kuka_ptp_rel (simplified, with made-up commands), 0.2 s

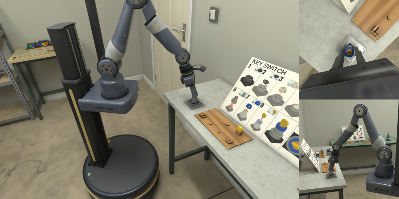R joints -6 35 104 -6 21 11, 513 41 874, 34 0 -94, 1 -100 1, 35. Torso joints 487. Base. Camera 492 -856 1417, -21 81 -55, 97 22 -6

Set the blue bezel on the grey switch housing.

GRIP(45.3)
